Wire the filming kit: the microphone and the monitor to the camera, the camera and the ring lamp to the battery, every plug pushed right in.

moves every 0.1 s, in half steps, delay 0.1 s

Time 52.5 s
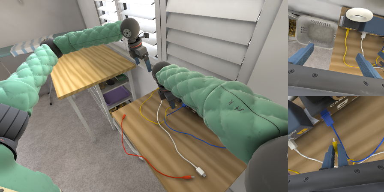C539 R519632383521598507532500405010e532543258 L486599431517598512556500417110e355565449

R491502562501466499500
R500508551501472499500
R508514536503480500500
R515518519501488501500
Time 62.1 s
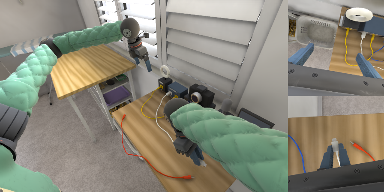C539 R534636314535588469434500425015e539527222 L486599431517598512556500417110e354565449

R500492562500460500500e492504545
R500492559501460499500e494506538
R500492559503460500500
R501492561501458499500
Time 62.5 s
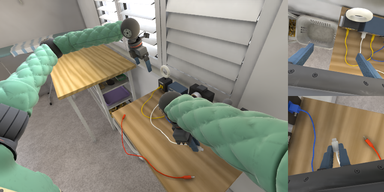C539 R534634327542588480457499410015e537526229 L486599431517598512556500417110e355565449

R500494559500460500500
R498494561500460500500
R498492561501460501500
R498492561503460500500
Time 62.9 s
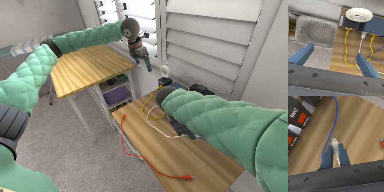C539 R535633340546589492485499401015e536527234 L486599431517598512556500417110e355565449

R497492562503458500500
R497492562501460499500e496514531
R498492561500460500500e496514531
R497492562500460500500
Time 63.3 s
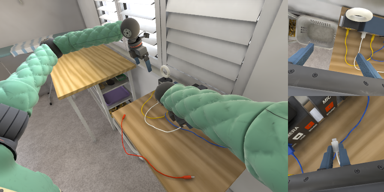C539 R534632353546589506514500401015e536529238 L486599431517598512556500417110e355565449

R497494559501460499500
R497494556501460499500
R503500548501466501500
R506508540501472501500
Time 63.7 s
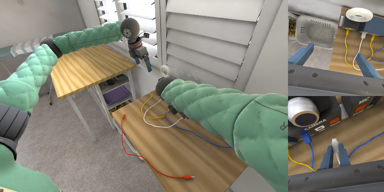C539 R534631366543589519542499409015e535531242 L486599431517598512556500417110e355565449

R513516529503480500500
R515518519501486499500
R514516509500492500500
R506510503500496500500
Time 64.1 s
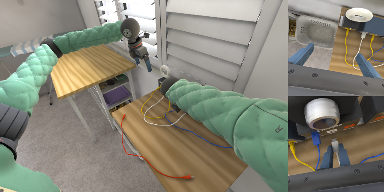C539 R537635373538589526555500417015e537536243 L486599431517598512556500417110e355565449

R503502500
hold
hold
hold
R503498500
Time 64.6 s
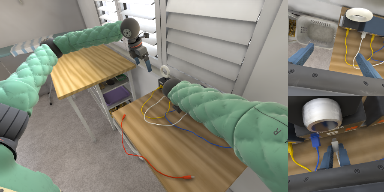C539 R538636374538589526557500418015e537538244 L486599431517598512556500417110e355565449

R506496503
R508496506500498500500
R511496506
R511498506
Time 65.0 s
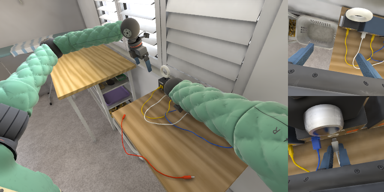C539 R539636375538589527557500418015e537538244 L486599431517598512556500417110e355565449

R511496506
R510496505
R510498505
R511498506
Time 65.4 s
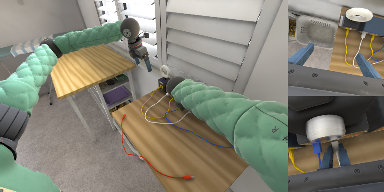C539 R541636377537589527558500418015e537539245 L486599431517598512556500417110e355565449

R515498508
R514498506
R514498506
hold
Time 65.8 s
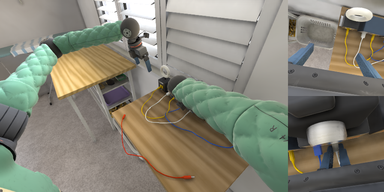C539 R542636377537589526558500418015e537540246 L486599431517598512556500417110e355565449

hold
R515498508
R517498509
hold
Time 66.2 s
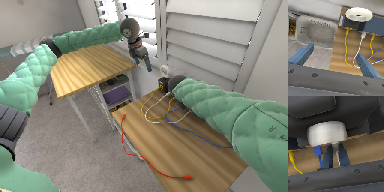C539 R542636377536590525557500418015e537540246 L486599431517598512556500417110e355565449

hold
R507498502
R499498496
R496498496
R496498496
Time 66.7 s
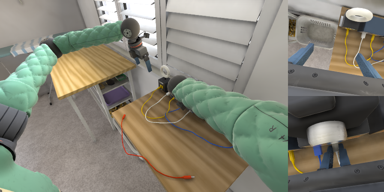C539 R542636377537589526558500418015e537540246 L486600431517598512556500417110e355565449

hold
hold
hold
hold
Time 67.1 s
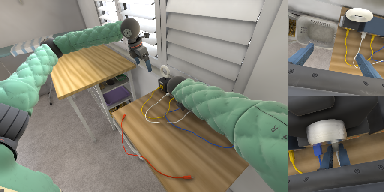C539 R542636377538588527558500418015e537539245 L486599431517598512556500417110e355565449

R499498496
R500498497500500500512
R501498499
hold
hold
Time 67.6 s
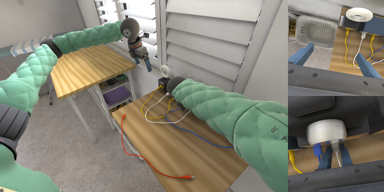C539 R543636377538588527558500418027e537540245 L486599431517598512556500417110e354565449

hold
hold
R496488496
R493482493
R488472481499502501500
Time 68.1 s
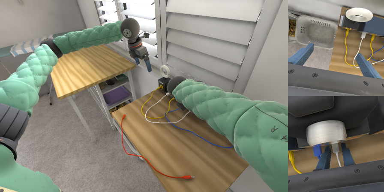C539 R543636377538589527558500418027e537539245 L486599431517598512556500417110e355565449

R483468467499506501500e498480491
R477472442498510504500
R473482419497516506500
R473494398494520508500
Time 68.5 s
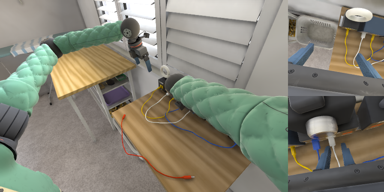C539 R539631371538589525554500416027e537534241 L486599431517598512556500417110e355565449

R469498388495522510500 L500496497
R468502384495524510500e512490435
R469502382495524510497e509488435
R468502381494524511500e508490434
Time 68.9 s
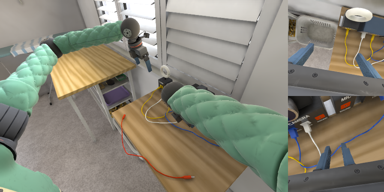C539 R534631350536592517541501409027e539530227 L486599431517598512556500417110e355565449

R468504384495524513500e509496430
R467504387497524511500
R469502385497524511500
R469508391497524511500
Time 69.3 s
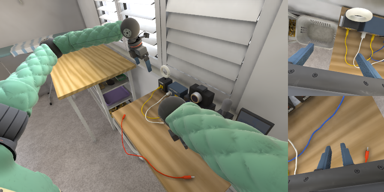C539 R527632327531595509526501403024e540526210 L486599431517598512556500417110e354565449

R472514404497524511500
R478526428498524510500e506518462
R485532451498520510500
R490528471498516507500
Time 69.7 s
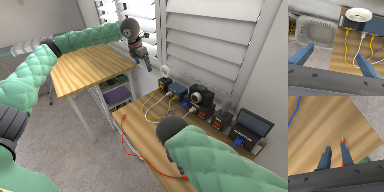C539 R522635308525597503509500400024e541528196 L486599431517598512556500417110e354565449

R494518484498510504500
hold
hold
hold
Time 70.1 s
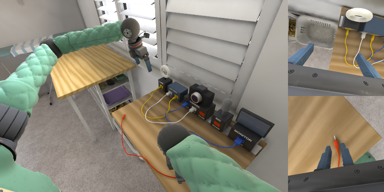C539 R521639304522598500501500400024e542530195 L486599431517598512556500417110e354565449

R499508496501500501500
R499518496501502501500
R499526496500502503500
R497526497500502503500
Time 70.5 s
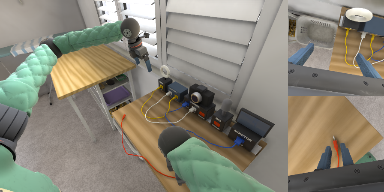C539 R521642303521598500501500400024e543532194 L486599431517598512556500417110e355565449

R499522499
R499514499
R499506499
hold
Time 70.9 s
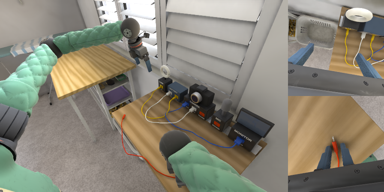C539 R521646303520598500500500400024e544536196 L486599431517598512556500417110e354565449

R499500496500500500476
hold
hold
hold
R499500499
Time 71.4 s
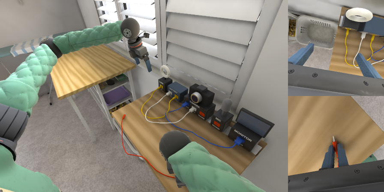C539 R521646303520598500500500400010e544536195 L486599431517598512556500417110e354565449

hold
hold
R500492500500498500500
R501482501500494500500e498492504
R505464506501488499500e494482500
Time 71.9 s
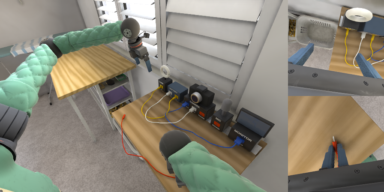C539 R521646304519598500501500400009e544536196 L486599431517598512556500417110e355565449

R509450513501484499500e493480501
R523448531500478500500e495486510
R537458547500476500500e499496525
R553472568500472500500e504508540
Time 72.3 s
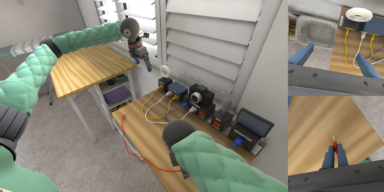C539 R524637308519598503514500401009e542531195 L486599431517598512556500417110e354565449

R564480582501470499500e507518553
R566486588501470499500e508526560
R568486587501472499500e507528561
R568486587501470499500e507534567
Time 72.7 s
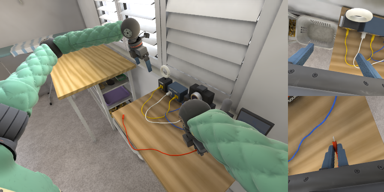C539 R538634326519598507534500406009e543532203 L486599431517598512556500417110e355565449

R564488580501472499500e505534563
R556496568501476499500e504532558
R547504555501480499500
R535514536501484499500
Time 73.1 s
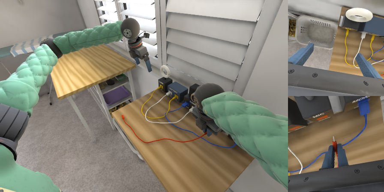C539 R550633342517598510551500414009e544537214 L486599431517598512556500417110e355565449

R523518520501490499500
R514516509501494499500
R506510503500496500500
R501502499
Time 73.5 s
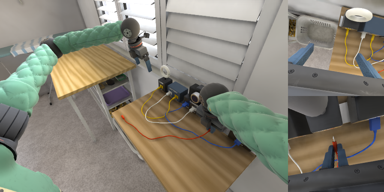C539 R555636346517598512557500418009e544542219 L486599431517598512556500417110e354565449

hold
hold
R501498501
R503498506
R505498509501498499500
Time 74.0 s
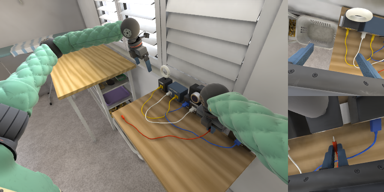C539 R555637346516598512557500418009e544543219 L486599431517598512556500417110e354565449

R507498510
R507498507
R508498506
R508496503
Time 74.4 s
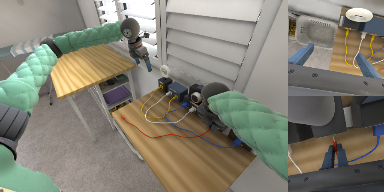C539 R557637349517598512558500419009e544543221 L486599431517598512556500417110e354565449

R508496503
R510496505
R512496508
R512496508
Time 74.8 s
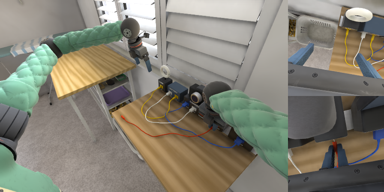C539 R559637350516598512558500419010e544544222 L486599431517598512556500417110e354565449

R512496508
R512496508
R511496506
hold
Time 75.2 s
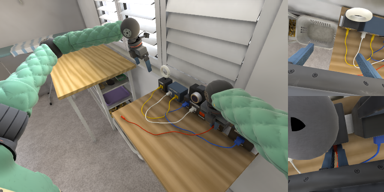C539 R560637351516598511558500418010e544545224 L486599431517598512556500417110e355565449

hold
R503496500
R497496497
R496496496
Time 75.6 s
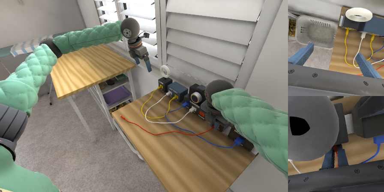C539 R560637351516598511558500418009e544546224 L486599431517598512556500417110e355565449

hold
hold
hold
hold
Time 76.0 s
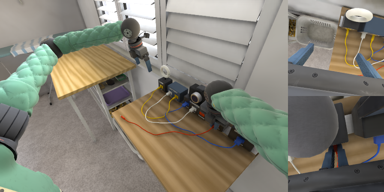C539 R560637351517598512558500419009e544545223 L486599431517598512556500417110e354565449

R499494499
R500494500500500500512
hold
hold
R501498499
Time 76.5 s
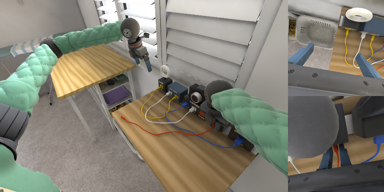C539 R560637351517598512558500418021e544545223 L486599431517598512556500417110e354565449

hold
hold
R497496497
hold
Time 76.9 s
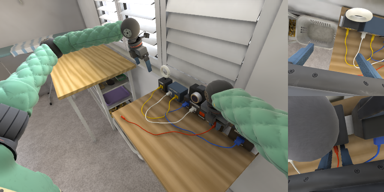C539 R561637351517598512558500419021e544545223 L486599431517598512556500417110e354565449

hold
R497490497
R493482495500498500500
R482472495500496500500
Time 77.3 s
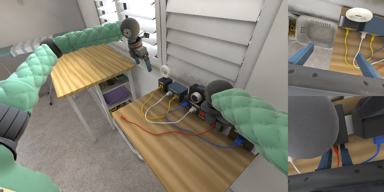C539 R561637351517598512558500419021e544545223 L486599431517598512556500417110e354565449

R466468498500492500500
R442472507500484500500e494486517
R418482517501474499503
R400490526501466499500
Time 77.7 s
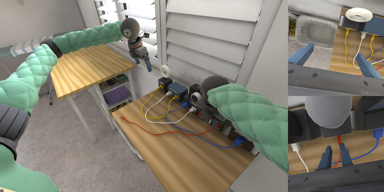C539 R554632352516598513563500422021e544541222 L486599431517598512556500417110e354565449

R391498531501464499500
R387500533501462499500
R387500533501462499500
R388498531503462500500e490508549
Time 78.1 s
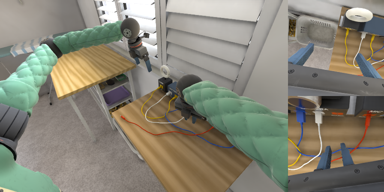C539 R533631358514597518580500440024e542540228 L486599431517598512556500417110e354565449

R388498531503462500500
R388498531503462500503
R385500531503462500500
R387500533503462500500
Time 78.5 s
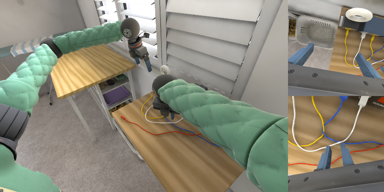C539 R510631365509597522593500464024e540540237 L486599431517598512556500417110e355565449

R385498531501462499504e481514566
R388498531501462499500e478512568
R388498531503462500500e477514567
R384498532501462501500
